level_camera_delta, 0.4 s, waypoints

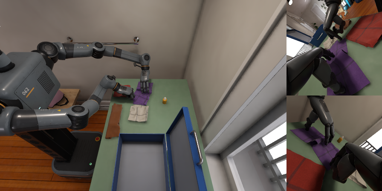R -108 801 671, 20 98 -3, 97 -20 -12, 0, tips 25 43 81, 24 48 124, 6 44 75, -13 40 67. L -1 804 783, 16 98 -14, 15 11 98, 96, tips 18 9 122, 29 -106 123, 6 -107 125, -18 -107 121. Base. Camera 825, -2 76 65, 100 2 0

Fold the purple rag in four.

R499505502t500500500i500500500m500500500r500500500 L500502500499500500500t502499500i500500500m500501500r500500500 B500500500
